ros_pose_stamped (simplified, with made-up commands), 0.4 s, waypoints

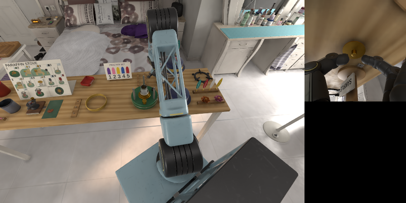R 702 -409 32, 4 -27 -96, 100 -5 5, 27, tips 0 -26 158, 30 125 157, 0 24 160, -30 125 157. Base. Camera 1 160 871, 50 -35 -79, -57 -82 0
pose: {position: {x: 0.7016, y: -0.4090, z: 0.0323}, orientation: {x: 0.720, y: 0.681, z: -0.078, w: 0.111}}
gripper: {position: 0.0273}
thumb: {thumb_x: 0.0000, thumb_y: -0.0262, thumb_z: 0.1579}
index: {index_x: 0.0303, index_y: 0.1249, index_z: 0.1568}
middle: {middle_x: 0.0000, middle_y: 0.0244, middle_z: 0.1603}
ring: {ring_x: -0.0303, ring_y: 0.1246, ring_z: 0.1571}
base: {forward: 0.0000, left: 0.0000, turn_left: 0.000}

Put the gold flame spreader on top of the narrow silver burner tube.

pose: {position: {x: 0.7025, y: -0.4111, z: 0.0141}, orientation: {x: 0.720, y: 0.681, z: -0.075, w: 0.110}}
gripper: {position: 0.0275}
thumb: {thumb_x: 0.0000, thumb_y: -0.0264, thumb_z: 0.1583}
index: {index_x: 0.0303, index_y: 0.1244, index_z: 0.1565}
middle: {middle_x: 0.0000, middle_y: 0.0245, middle_z: 0.1602}
ring: {ring_x: -0.0303, ring_y: 0.1243, ring_z: 0.1570}
